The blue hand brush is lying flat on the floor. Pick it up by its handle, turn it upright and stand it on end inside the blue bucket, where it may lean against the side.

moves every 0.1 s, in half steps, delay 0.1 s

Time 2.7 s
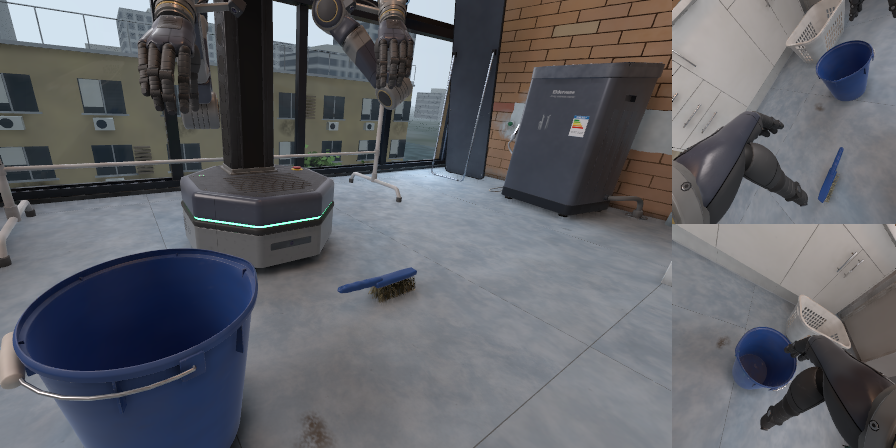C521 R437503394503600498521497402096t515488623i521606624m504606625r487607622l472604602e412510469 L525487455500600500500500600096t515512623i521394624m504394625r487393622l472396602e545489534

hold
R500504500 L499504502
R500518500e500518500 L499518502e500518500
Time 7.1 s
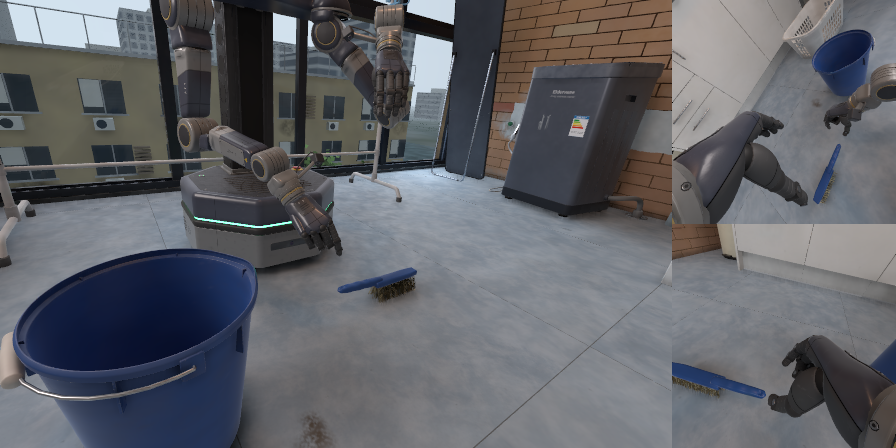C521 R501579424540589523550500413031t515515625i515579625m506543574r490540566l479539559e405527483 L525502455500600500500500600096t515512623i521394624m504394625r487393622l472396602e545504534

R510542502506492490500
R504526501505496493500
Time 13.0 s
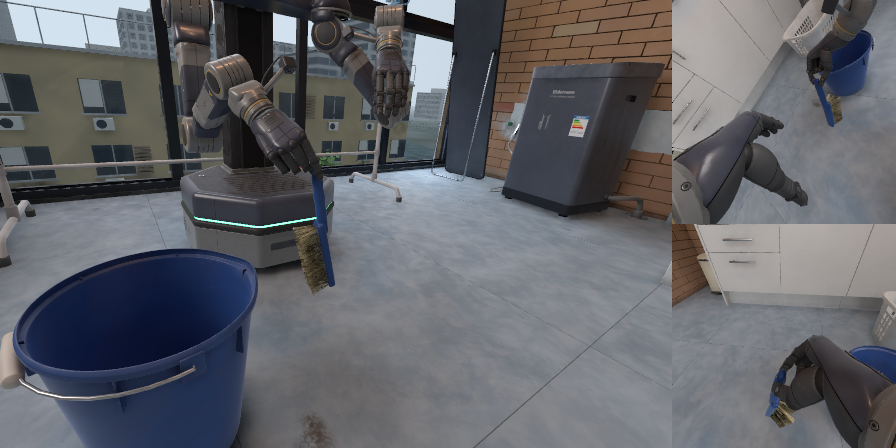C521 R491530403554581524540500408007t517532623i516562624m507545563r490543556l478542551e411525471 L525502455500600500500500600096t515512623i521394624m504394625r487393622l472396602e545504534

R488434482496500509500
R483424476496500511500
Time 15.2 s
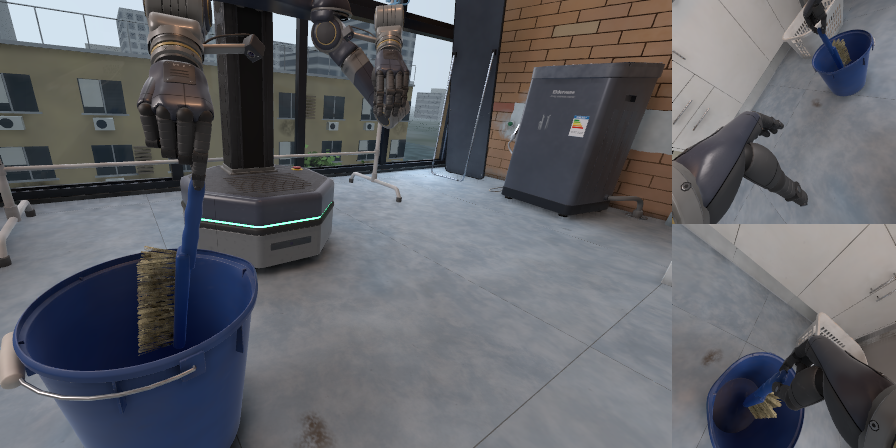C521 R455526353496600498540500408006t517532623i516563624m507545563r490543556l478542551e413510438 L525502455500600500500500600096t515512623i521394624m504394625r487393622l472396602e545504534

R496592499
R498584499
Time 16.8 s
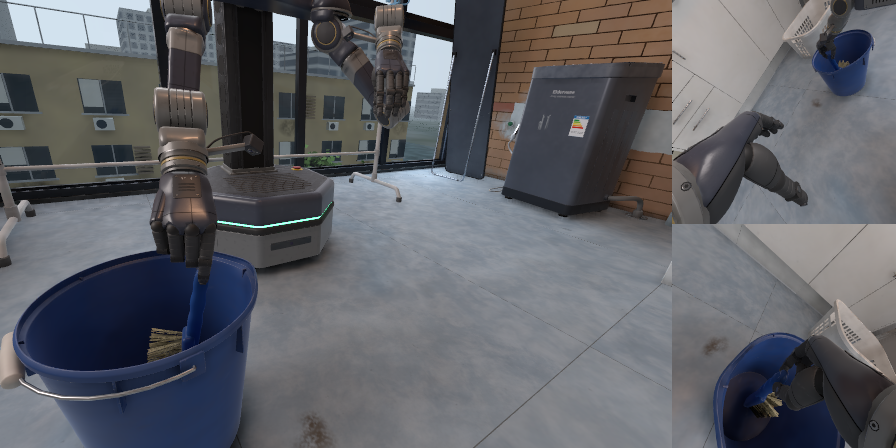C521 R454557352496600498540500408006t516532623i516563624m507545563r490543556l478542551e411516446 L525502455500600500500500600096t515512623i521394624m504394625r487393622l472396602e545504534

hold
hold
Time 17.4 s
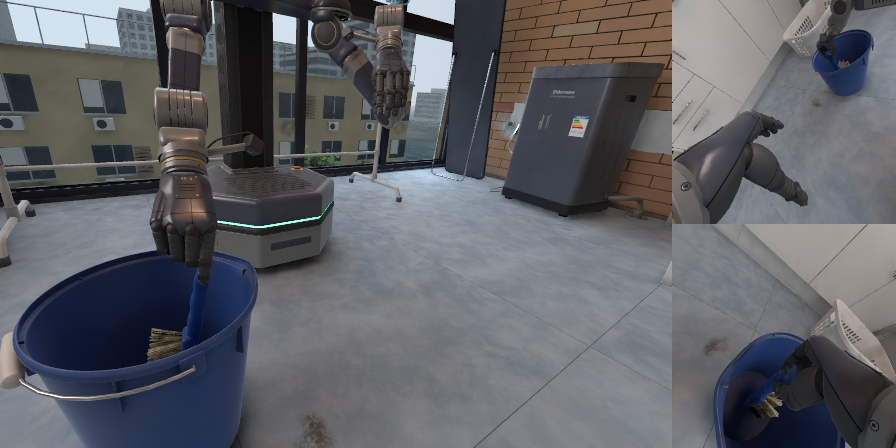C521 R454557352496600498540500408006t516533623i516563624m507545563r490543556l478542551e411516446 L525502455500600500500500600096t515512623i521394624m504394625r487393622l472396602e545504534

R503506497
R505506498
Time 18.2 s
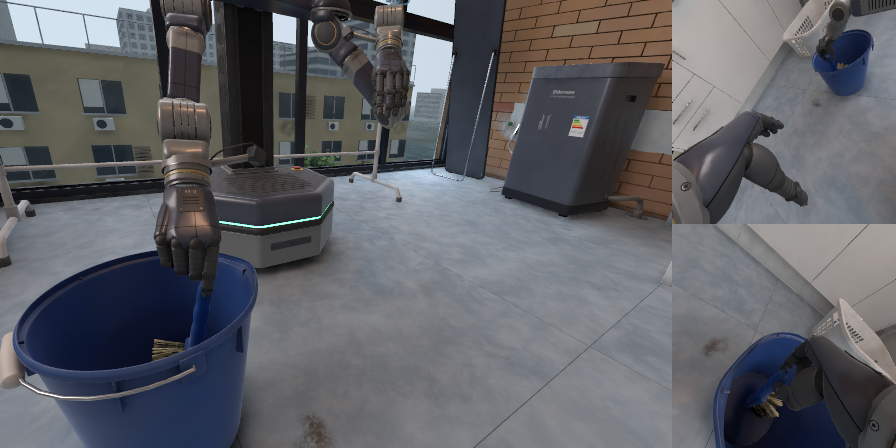C521 R456562351496600498540500408006t516533623i516563624m507545563r490543556l478542551e411515445 L525502455500600500500500600096t515512623i521394624m504394625r487393622l472396602e545504534

R499508502
R499512502
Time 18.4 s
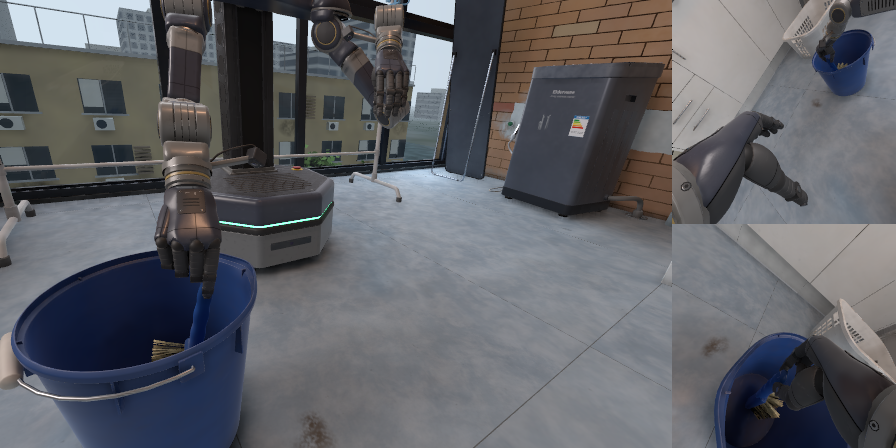C521 R456562350496600498540499408006t516533623i516563624m507545563r490543556l478542551e412515445 L525502455500600500500500600096t515512623i521394624m504394625r487393622l472396602e545504534

R499496502
R497496503
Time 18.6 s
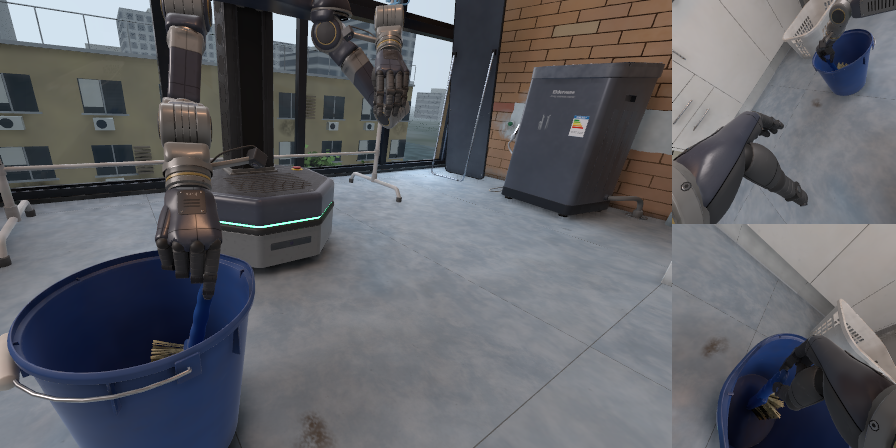C521 R456562350497600497540499408006t516533623i516563624m507545563r490543556l478542551e412515445 L525502455500600500500500600096t515512623i521394624m504394625r487393622l472396602e545504534

hold
hold
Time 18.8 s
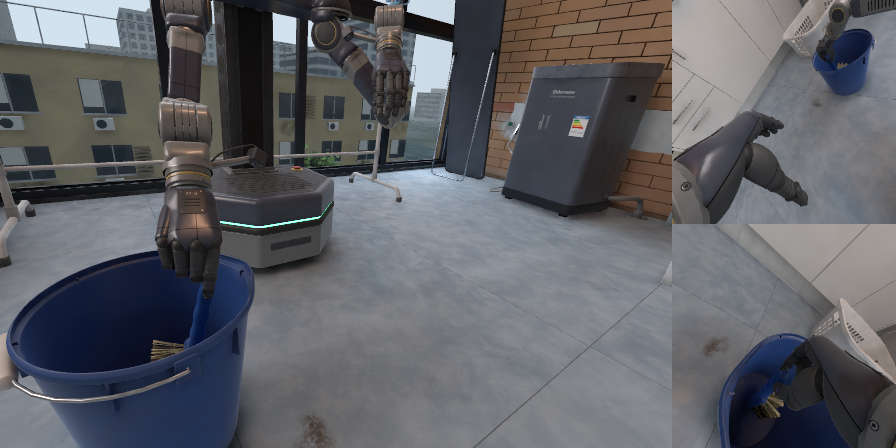C521 R456562350496600498540500408006t515533623i516563624m507545563r490543556l478542551e412515445 L525502455500600500500500600096t515512623i521394624m504394625r487393622l472396602e545504534

hold
hold
R506500507497500507500
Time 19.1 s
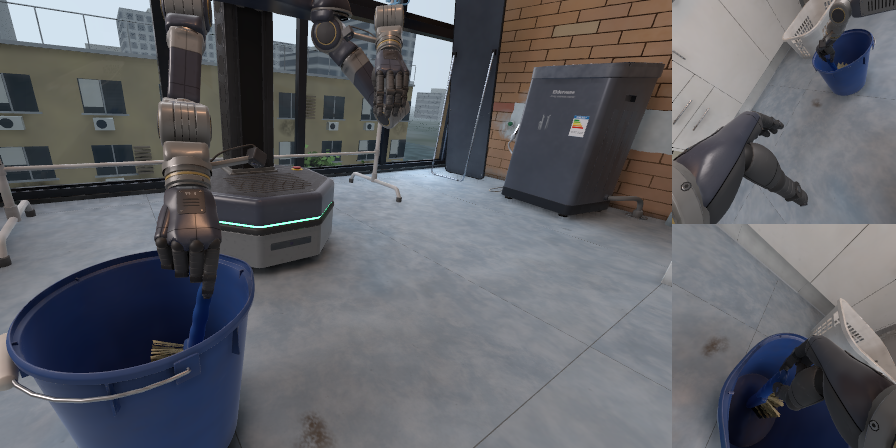C521 R456562350496600498540500408006t515533623i516563624m507545563r490543556l478542551e412515445 L525502455500600500500500600096t515512623i521394624m504394625r487393622l472396602e545504534

R516504513493500517500
R523506518491500522500
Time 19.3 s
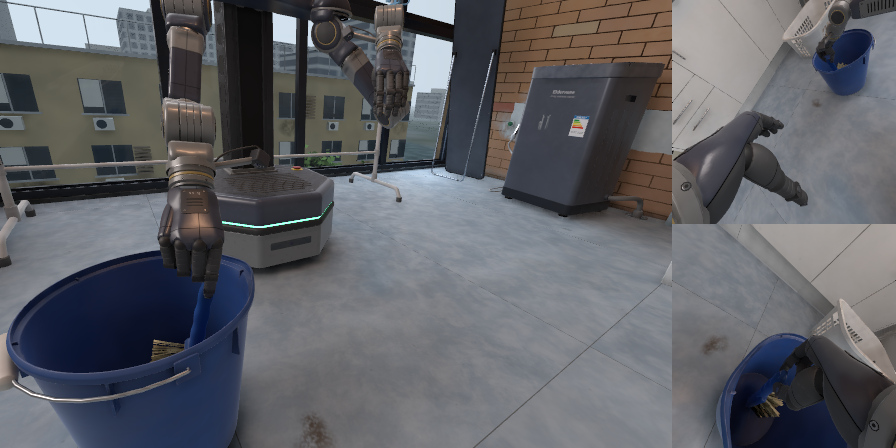C521 R456562351494600497540500408006t515533623i516563624m507545563r490543556l478542551e412515445 L525502455500600500500500600096t515512623i521394624m504394625r487393622l472396602e545504534

R524506520491500524500
R522506519489500522500
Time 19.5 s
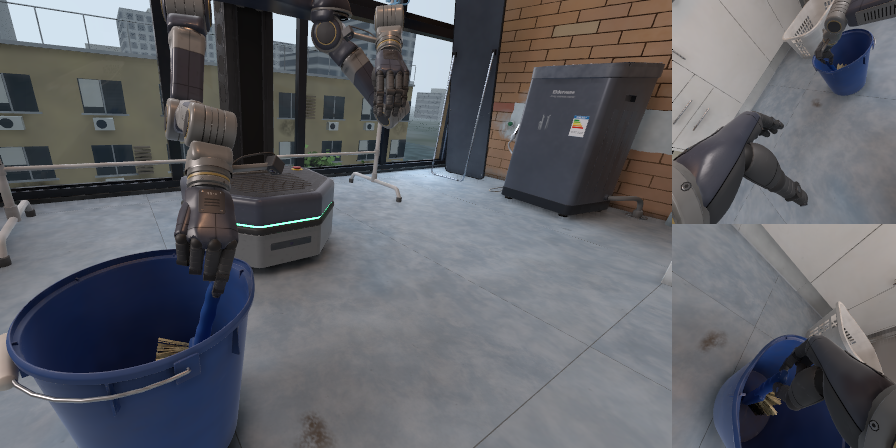C521 R459563353484599493540500408006t516532623i516563624m507545563r490543556l478542551e413515446 L525502455500600500500500600096t515512623i521394624m504394625r487393622l472396602e545504534

R521504517490500520500
R516504513493500517500
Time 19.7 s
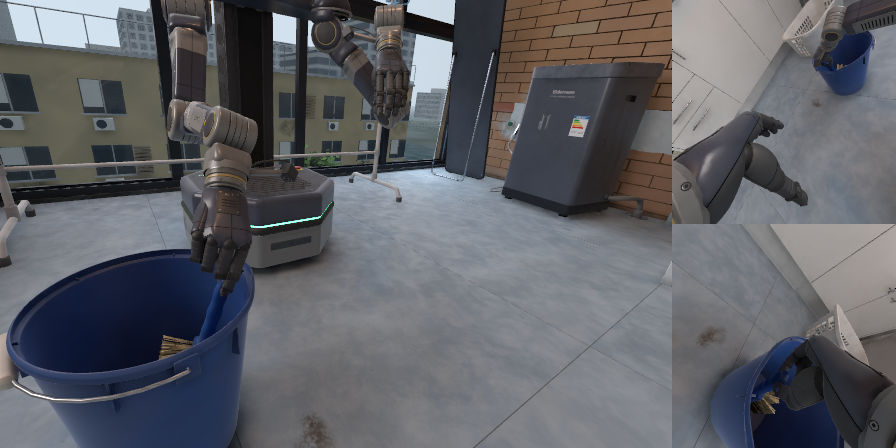C521 R461564355477597489540500408006t515532623i516563624m507545563r490543556l478542551e415516447 L525502455500600500500500600096t515512623i521394624m504394625r487393622l472396602e545504534

R514502508495500513500
R507500505497500507500
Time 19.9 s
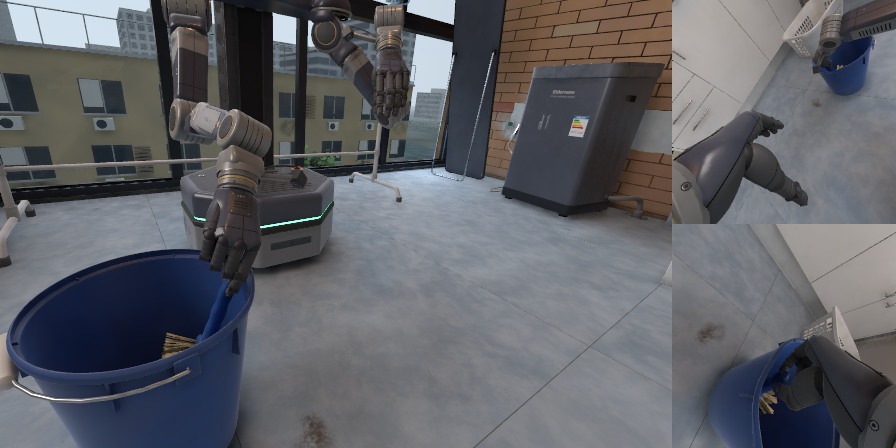C521 R463564356471595487540500408006t515532623i516563624m507545563r490543556l478542551e416515447 L525502455500600500500500600096t515512623i521394624m504394625r487393622l472396602e545504534

R501498503499500504500
hold
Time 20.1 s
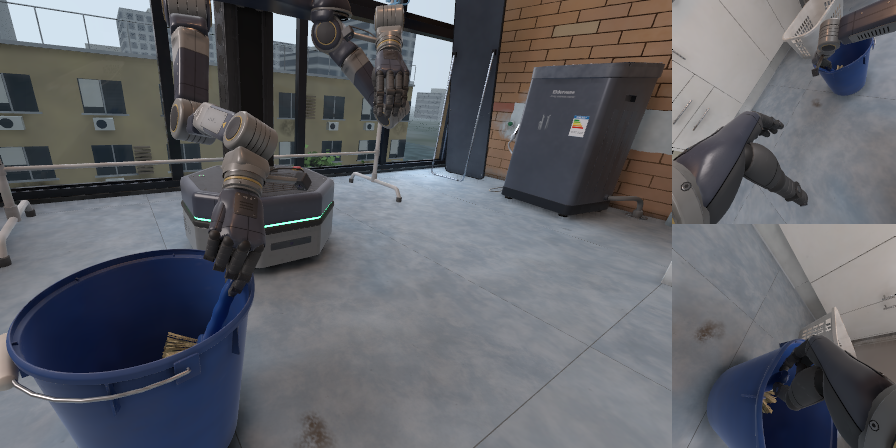C521 R463564356469594487540500408006t515532623i516563624m507545563r490543556l478542551e417515447 L525502455500600500500500600096t515512623i521394624m504394625r487393622l472396602e545504534

hold
R500498500500500500500t501518494i503482494
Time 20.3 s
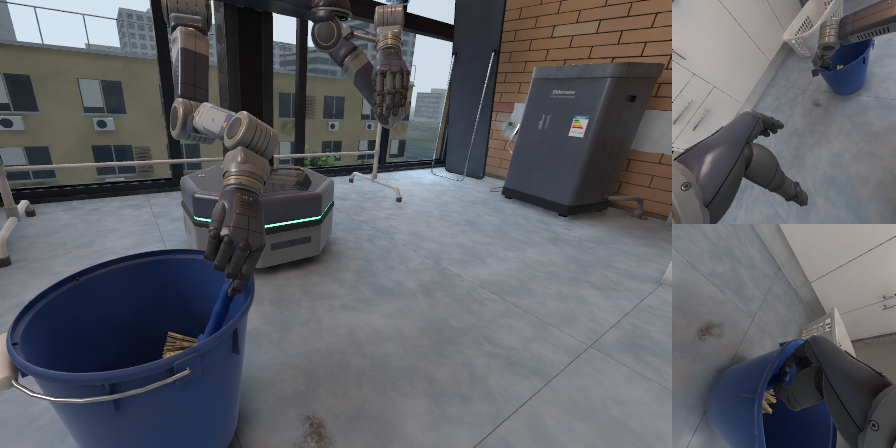C521 R463564356469594487540500408006t515532623i516563624m507545563r490543556l478542551e417515447 L525502455500600500500500600096t515512623i521394624m504394625r487393622l472396602e545504534

Rt500499500i500499500
Rt500499500i500501500
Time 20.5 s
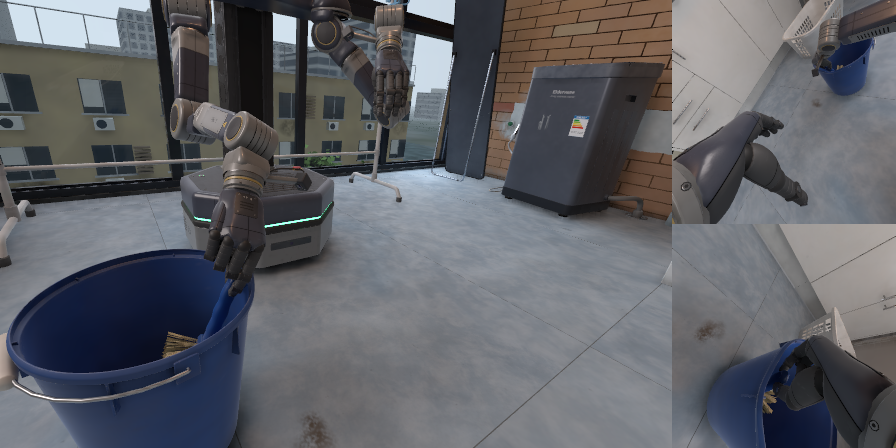C521 R463564356469594487540500408007t515532624i516563624m507545563r490543556l478542551e417515447 L525502455500600500500500600096t515512623i521394624m504394625r487393622l472396602e545504534

Rt500498500i499503500
Rt500498500i500504500
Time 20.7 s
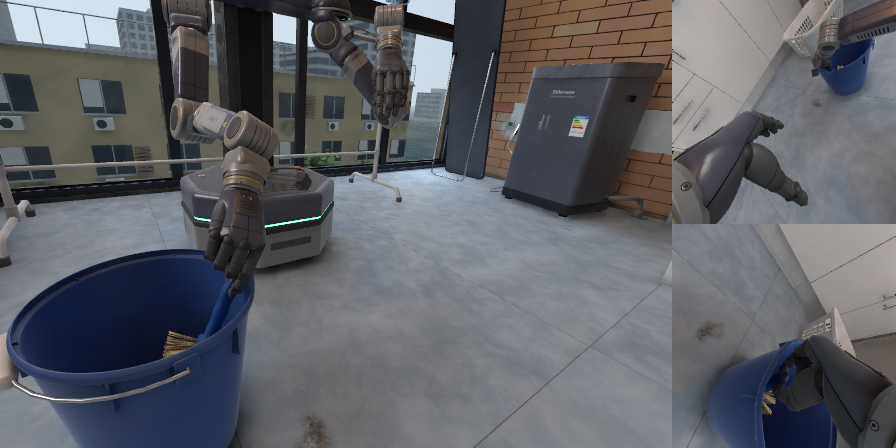C521 R463564356469594487540500408010t516530624i516564625m507545563r490543556l478542551e417515447 L525502455500600500500500600096t515512623i521394624m504394625r487393622l472396602e545504534

Rt500491500i500507500m500499503r500499502l500499501
Ri500507500m500499507r500497503l501498505
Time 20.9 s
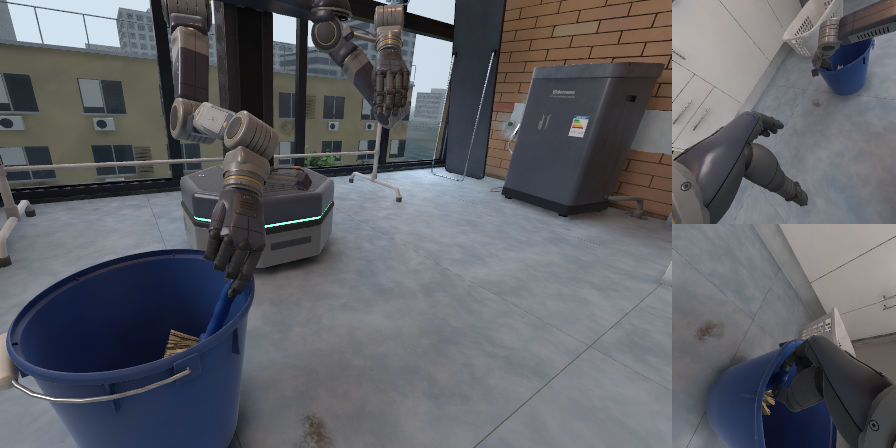C521 R463564356469594487540500408012t516529624i516567625m507545563r490543556l478542551e417515447 L525502455500600500500500600096t515512623i521394624m504394625r487393622l472396602e545504534

Ri499504500m500498507r500498506l500499503
Rm500499507r500499504l501498505
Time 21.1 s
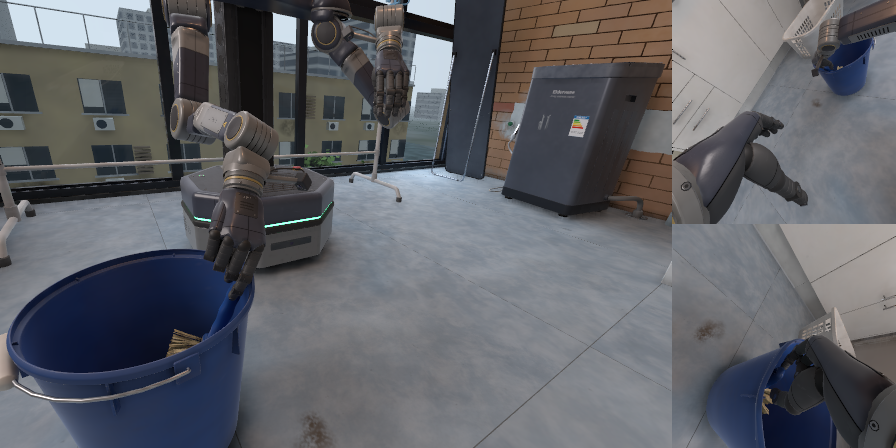C521 R463564356469594487540500408019t516523624i516571625m507544566r490542557l478541552e417515447 L525502455500600500500500600096t515512623i521394624m504394625r487393622l472396602e545504534

Ri500500501l501499504
R501488503t500498501i500502501m499500503r500500502
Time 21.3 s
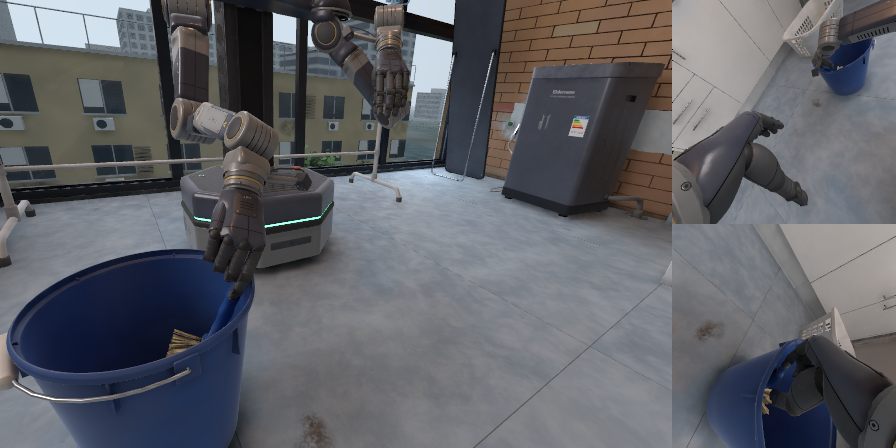C521 R463564356469594487540500408022t516521624i515572625m507543571r490540561l478540555e417515447 L525502455500600500500500600096t515512623i521394624m504394625r487393622l472396602e545504534

R503468503r500500502
R502450505r500500502l500500502
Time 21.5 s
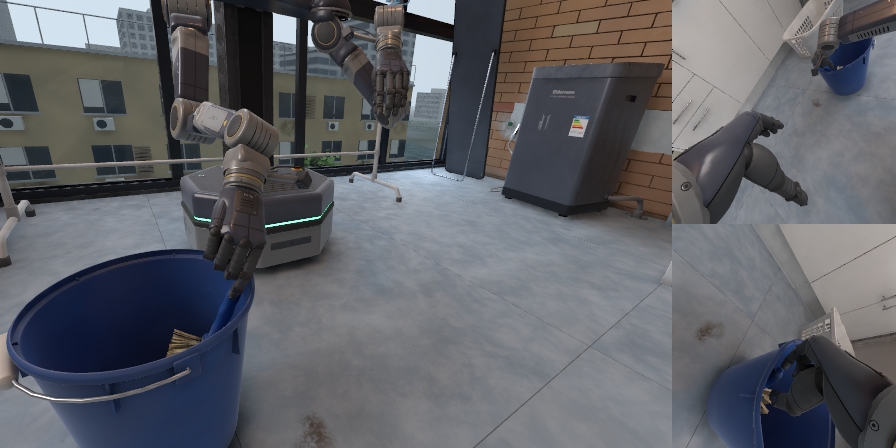C521 R464563356469594487540500408023t515520624i515573626m506543573r490540562l479539558e417515447 L525502455500600500500500600096t515512623i521394624m504394625r487393622l472396602e545504534

R503434508r500500502
R501422513t500494500i500506500m500501501r500500502
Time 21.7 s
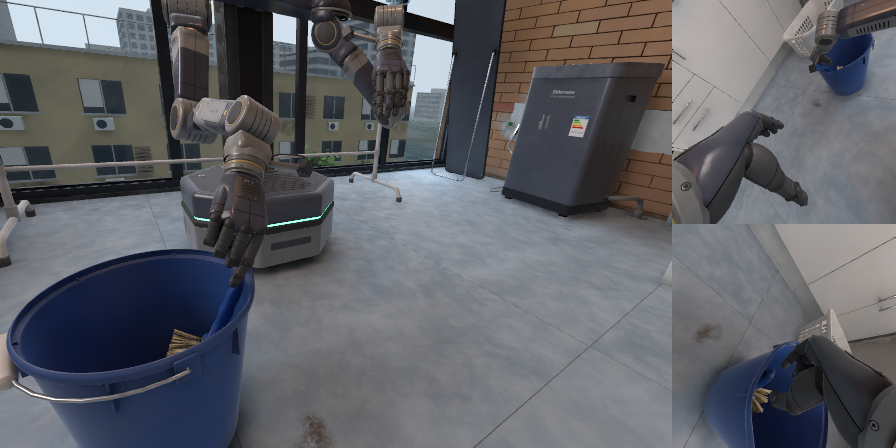C521 R464557357469594487540500408024t515519625i515574626m506543573r490541564l478539559e417515446 L525502455500600500500500600096t515512623i521394624m504394625r487393622l472396602e545504534

R499414519r500500502
R495416524
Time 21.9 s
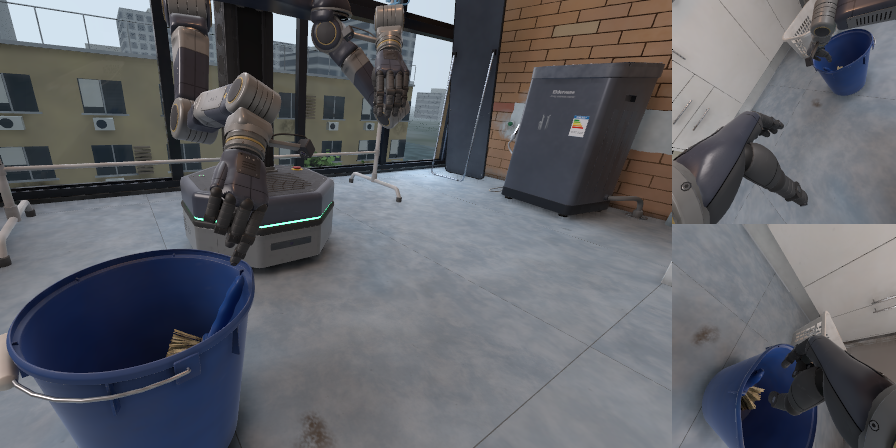C521 R464548359469594486540500408029t515517625i515577626m506543574r490540565l478539560e417515446 L525502455500600500500500600096t515512623i521394624m504394625r487393622l472396602e545504534

R492422527
R489436528
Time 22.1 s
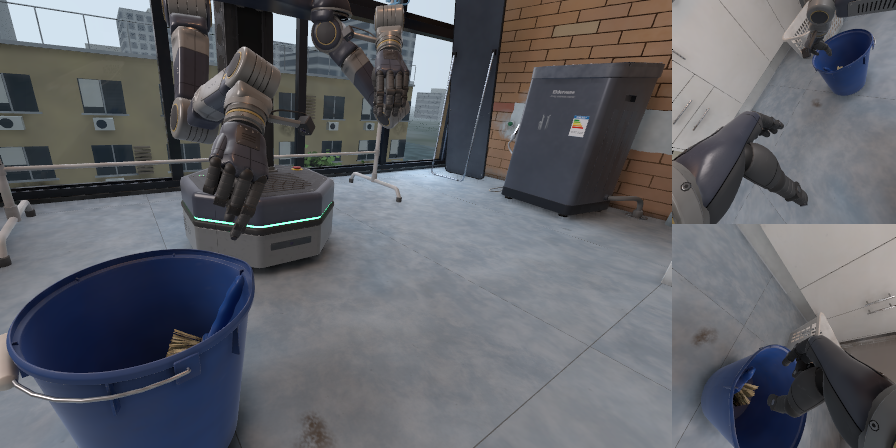C521 R464539361469594486540500408033t515514625i515580626m506544574r490540566l478539560e418515446 L525502455500600500500500600096t515512623i521394624m504394625r487393622l472396602e545504534

R487450527
R490468520
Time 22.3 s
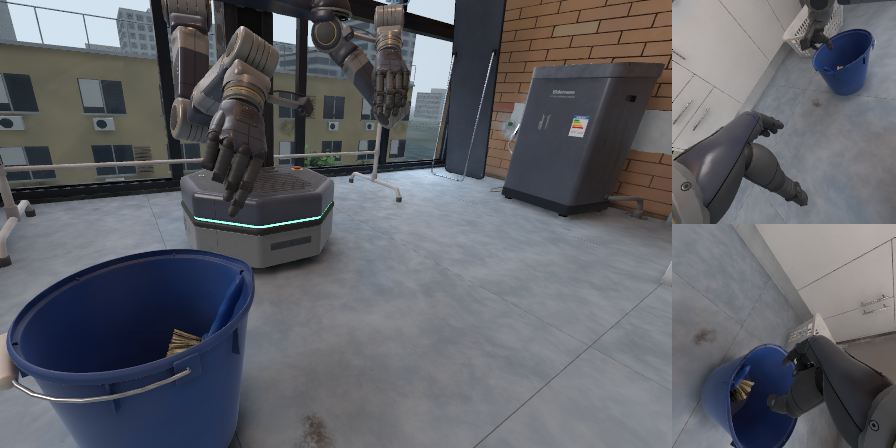C521 R462532364469594486540500408033t515513625i515580626m506544574r490540566l478539560e417515446 L525502455500600500500500600096t515512623i521394624m504394625r487393622l472396602e545504534

R494486509
hold
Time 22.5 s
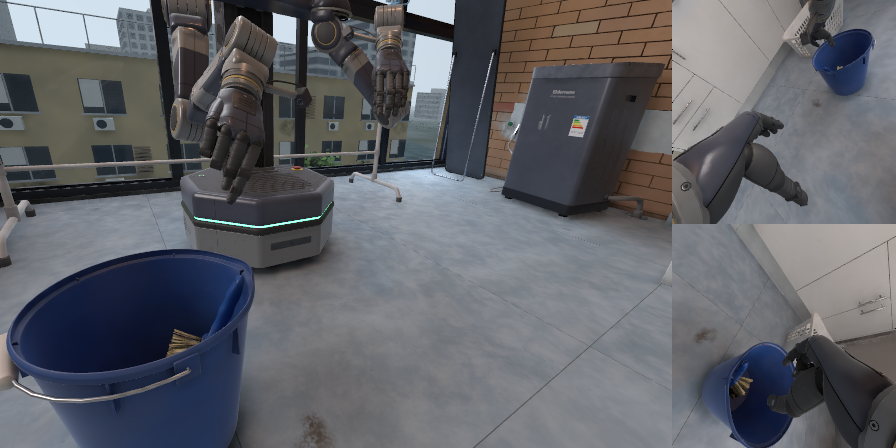C521 R461530366469594486540500408033t515513625i515580626m506544574r490540566l478539560e417515447 L525502455500600500500500600096t515512623i521394624m504394625r487393622l472396602e545504534

hold
hold
hold
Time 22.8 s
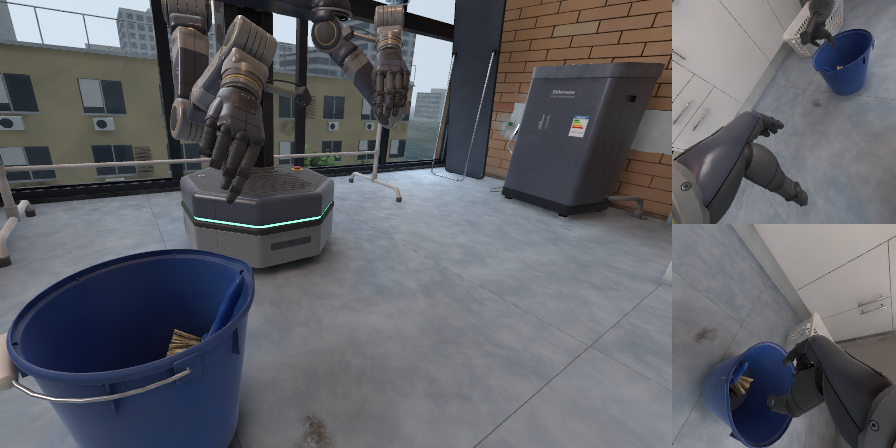C521 R461530366469594487540500408033t515513625i515580626m506544574r490540566l478539560e417515447 L525502455500600500500500600096t515512623i521394624m504394625r487393622l472396602e545504534

hold
R501500503
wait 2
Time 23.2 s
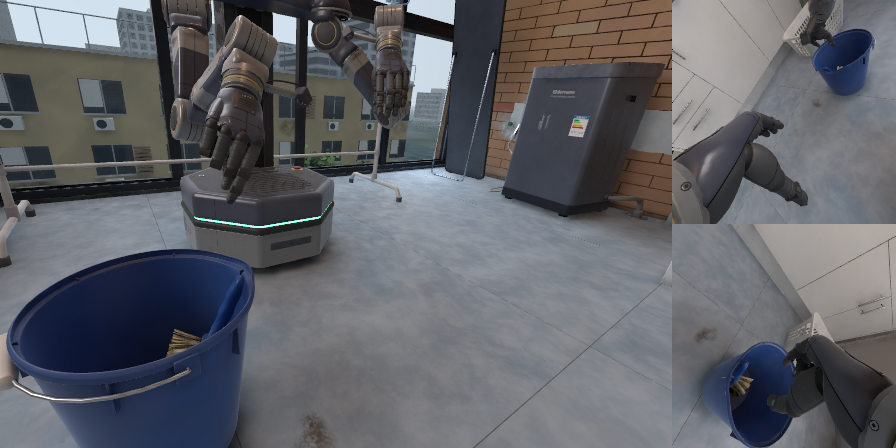C521 R462530366469594487540500408033t515513625i515580626m506544574r490540566l478539560e417515447 L525502455500600500500500600096t515512623i521394624m504394625r487393622l472396602e545504534

hold
hold
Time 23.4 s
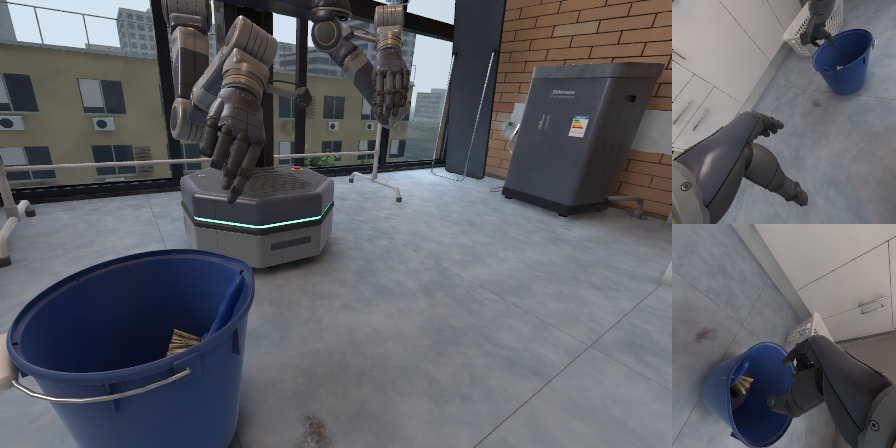C521 R462530366469594487540500408033t515513625i515580626m506544574r490540566l478539560e417515447 L525502455500600500500500600096t515512623i521394624m504394625r487393622l472396602e545504534

hold
hold
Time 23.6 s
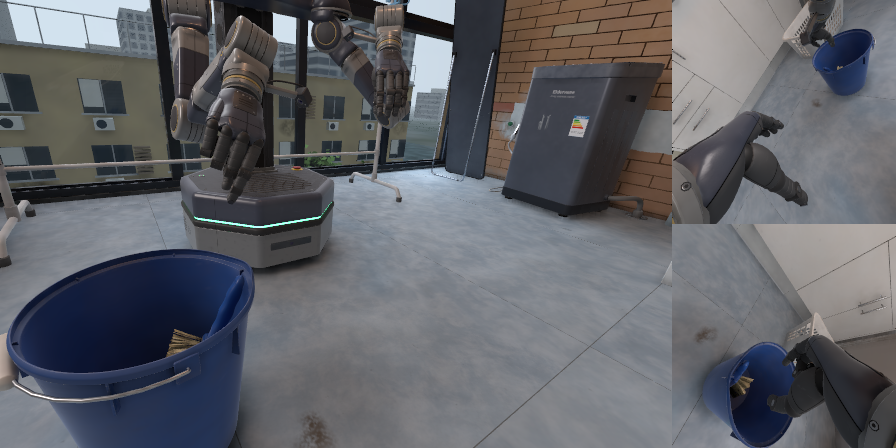C521 R462530366469594487540500408033t515513625i515580626m506544574r490540566l478539560e417515447 L525502455500600500500500600096t515512623i521394624m504394625r487393622l472396602e545504534

hold
hold
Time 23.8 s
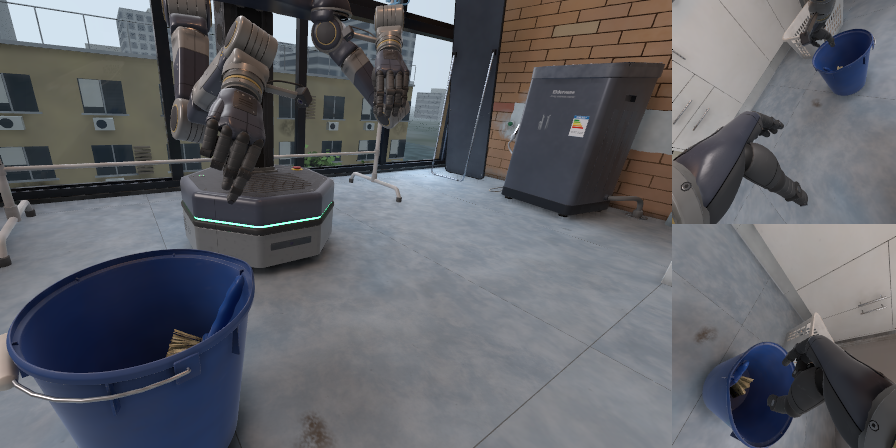C521 R462530366469594487540500408033t515513625i515580626m506544574r490540566l478539560e417515447 L525502455500600500500500600096t515512623i521394624m504394625r487393622l472396602e545504534

hold
hold
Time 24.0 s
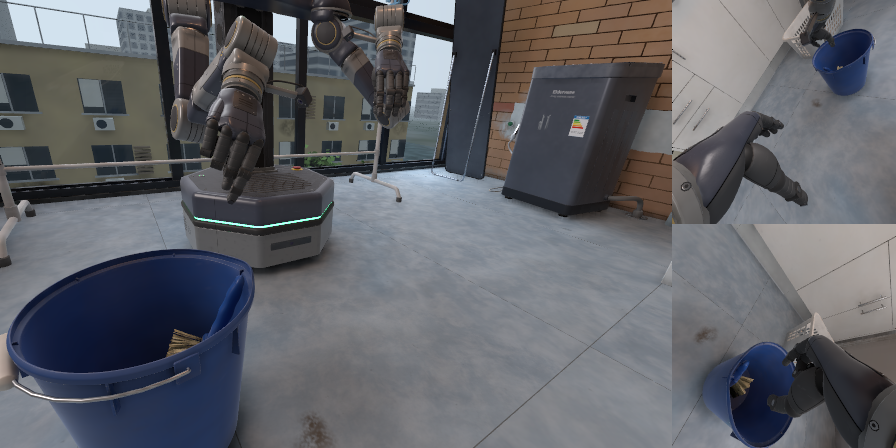C521 R462530366469594487540500408033t515513625i515580626m506544574r490540566l478539560e417515447 L525502455500600500500500600096t515512623i521394624m504394625r487393622l472396602e545504534

done
